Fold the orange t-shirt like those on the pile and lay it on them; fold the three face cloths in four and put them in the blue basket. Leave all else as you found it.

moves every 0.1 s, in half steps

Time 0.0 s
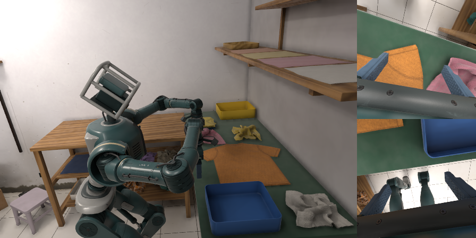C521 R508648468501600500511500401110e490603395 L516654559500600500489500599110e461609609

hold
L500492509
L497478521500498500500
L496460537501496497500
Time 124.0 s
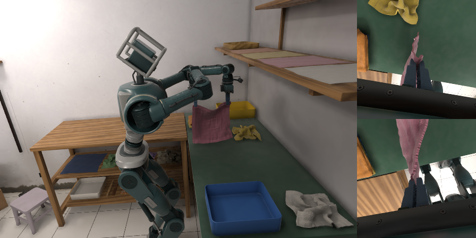C521 R516611588500600500503500400003e522567513 L567612589500600500502500400004e509567635

hold
hold
hold
R499508498 L501508497498498501500
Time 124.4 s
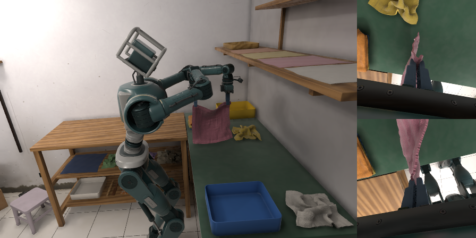C521 R516611588500600500503500400003e522567513 L567612589500600500502500400004e509567635

R498518496 L502518495
R497530495 L504530494
R496538491500502500500 L505538491
R495538485 L504536485
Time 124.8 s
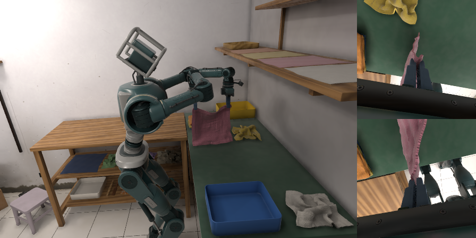C521 R516617587500600500502500400003e524569512 L568618588499600500503500400004e510570634

R498532477 L502532477502500499500
R499526470503500501500 L502526468504500498500
R499522465504500500500 L502524463504500498500e516500473
R501520464504500500500 L501522464504500500500
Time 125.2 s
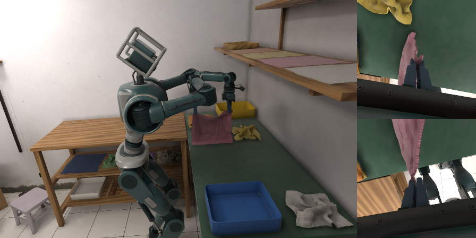C521 R515623581499600502502502400003e527573505 L569624583500600502502502400004e513572630

R501522464504500500500 L501520464504500500500
R499524465504500500500 L501522464
R501524464 L501524464503500501500
R499524465503500501500 L500524467
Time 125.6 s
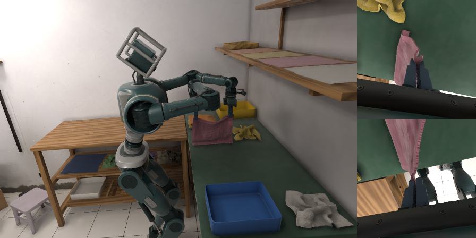C521 R516628573500600505502505400003e530576496 L569629574499600505502505400004e516573624

R499524465 L500526467502500499500
R502526466 L502526466502498499500
R502526468502500499500 L501524464502498499500
R500526467503500501500 L501524464502500499500
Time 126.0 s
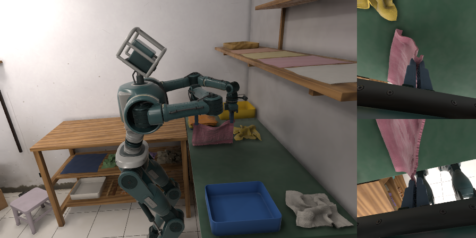C521 R516633566500600506502506400003e531579488 L569634567500600507503507400004e519576618

R499524465503500501500 L500526467503500501500
R500524467 L500526467503500501500
R502524466502500499500 L502524466e510506464
R500524467 L502524466502500499500
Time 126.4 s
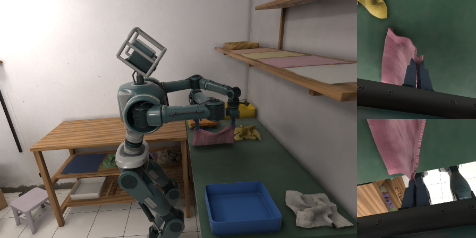C521 R516638559499600508502508400003e531582479 L569640560499600508502508400004e521579610

R499524465503500501500 L502524466502500499500
R501524464 L499524465
R501524464 L499524465
R502524466 L501524464
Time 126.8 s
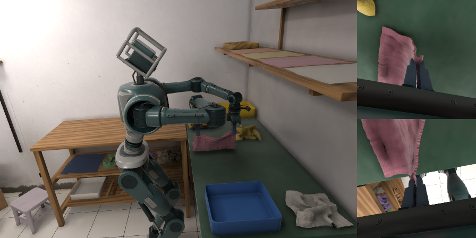C521 R516644551499600510502510401003e531585471 L569645552500600509502509400004e522581603

R501524464 L501524464
R501524464 L502522466
R500522467 L500522467
R500518473 L500518471
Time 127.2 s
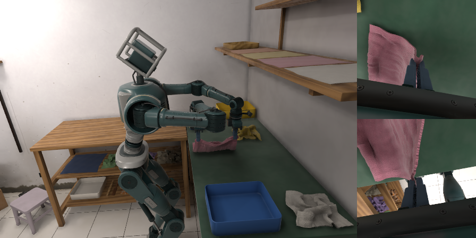C521 R516649543499600510502510401003e529588463 L569650545500600509502509400004e522585596

R499512480 L501512479
R499506489 L500506491
hold
hold
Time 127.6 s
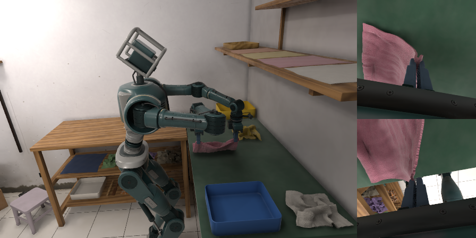C521 R516651540499600510502510401003e528589460 L569652541500600509502509400004e522586593

hold
R500500500
R501500502 L501500502
R500502509499500498500 L502502508
R500504518496500497500 L502504514
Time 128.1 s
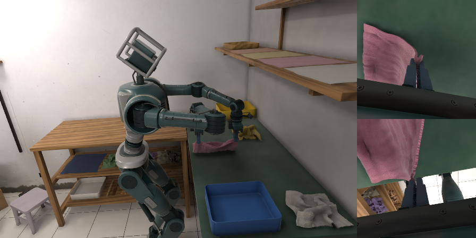C521 R516652541500600509502509400003e529589461 L570653542500600509502509400004e522586593

R501504526495502498500 L502504523497502499500
R502506532494504501500 L502504528494504501500
R501506535494502501500 L502506532492502502500e497496541
R499506536493502499500 L501506530494502501500
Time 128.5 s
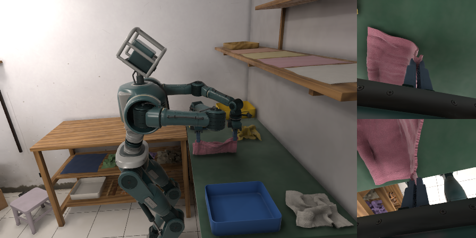C521 R516653548500600504500504400003e531589471 L570654548500600505500505400004e522586600

R499506536493502499500 L503504530493502499500
R501508535494502501500 L503506530493502499500
R502510532494502501500 L503510530492502502500
R501512530493502499500 L502514528492500502500
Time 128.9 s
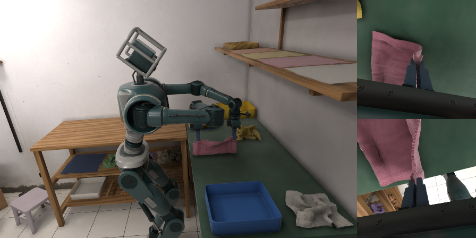C521 R516655555500600499499499400003e531590482 L571656555499600500499500400004e521587608

R500516529493500499500 L500516529491500500500
R501520526493498499500 L501520530491500500500
R500522524491498500500 L502520528491498500500
R500520524491500500500 L504520527491498500500
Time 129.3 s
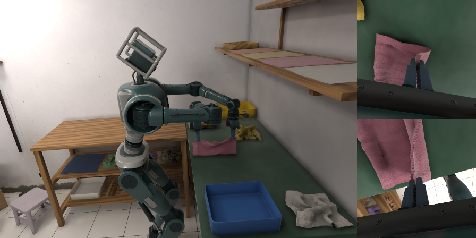C521 R517659561500600492499492400003e530592491 L571660561500600494500494400004e519590616

R501520526491500500500 L502520528489498501500
R501522526491498500500 L500522527489498501500
R500522524491498500500 L501522526491500500500
R500522524491500500500 L501522526491500500500
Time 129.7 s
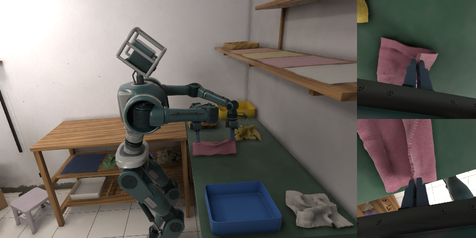C521 R517664567501599485500485401003e528594501 L571665567499599487500487401004e517594622

R499522525491500500500 L502520528490498498500
R499522525493498499500 L500522527490498498500
R500522524493498499500 L501522526489500501500e487508524
R500522524491500500500 L501522526489500501500e490506520
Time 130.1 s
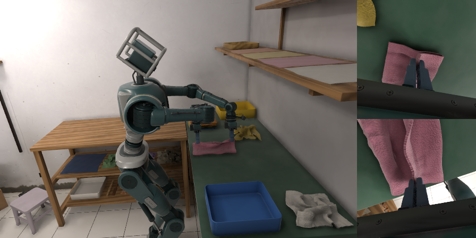C521 R517669572501598479501479402003e525597510 L571669573500598480501480402004e514597628

R500522524491500500500 L501522526491498500500e489516519
R500522524491498500500 L500522527491498500500
R500522524493498499500 L500522524491498500500
R500522522493498499500e471540532 L501524521491500500500
